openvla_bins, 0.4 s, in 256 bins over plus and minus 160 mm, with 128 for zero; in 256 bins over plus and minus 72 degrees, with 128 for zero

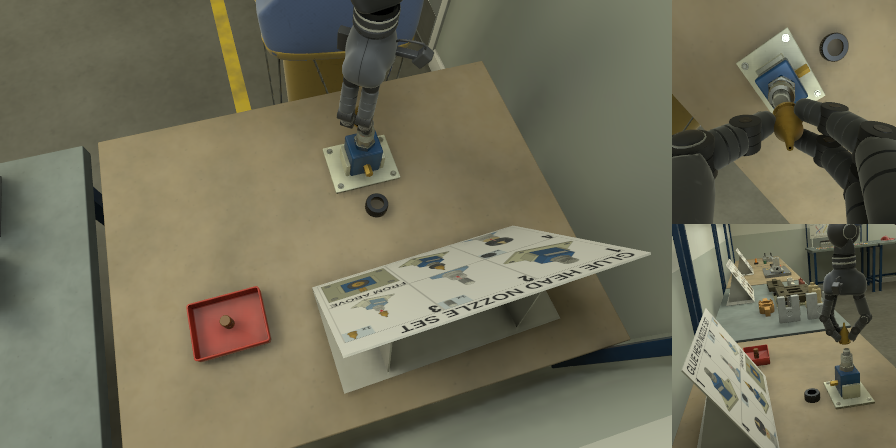R 47 -197 707, -2 38 92, -34 87 -36, 14, tips 0 -18 176, 15 18 178, -15 19 178. Camera 763, 2 -38 -92

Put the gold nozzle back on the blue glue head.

134 129 134 128 128 128 1 128 128 128 128 128 128 128 128 128
